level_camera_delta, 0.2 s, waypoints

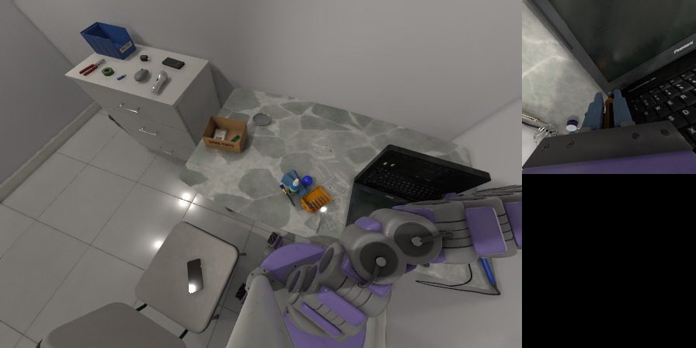R 746 737 205, 8 98 20, -73 -8 67, 19. Base. Camera 796, 0 89 45, 100 0 0

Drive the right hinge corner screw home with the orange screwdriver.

R503503498497461492481 B500500500
